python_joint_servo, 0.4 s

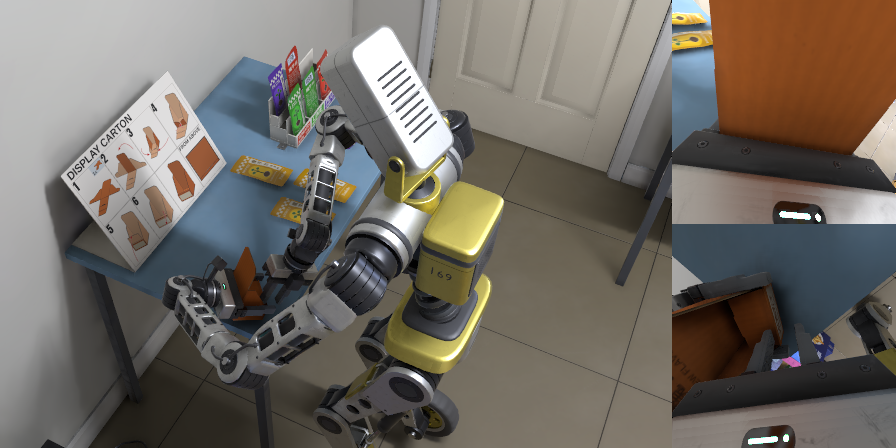R joints 69 7 -109 111 -145 68 -19, 312 104 806, 33 35 -88, -59 -64 -48, 30. L joints 36 31 -53 70 -68 98 -107, 336 100 804, -63 -67 -39, -73 69 -1, 87. Torso joints 411. Base. Camera -318 1042 2363, 29 -59 -76, -88 -47 2
right.servo_j([1.207, 0.119, -1.896, 1.942, -2.532, 1.186, -0.327])
right.gripper.move(0.030)
left.servo_j([0.630, 0.540, -0.920, 1.228, -1.190, 1.715, -1.872])
left.gripper.move(0.087)
torso.move(0.411)
base.move(0.000, 0.000, 0.000)

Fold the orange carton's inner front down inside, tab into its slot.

right.servo_j([1.159, 0.152, -1.927, 1.949, -2.744, 1.136, -0.260])
left.servo_j([0.625, 0.539, -0.920, 1.230, -1.190, 1.710, -1.872])
left.gripper.move(0.086)
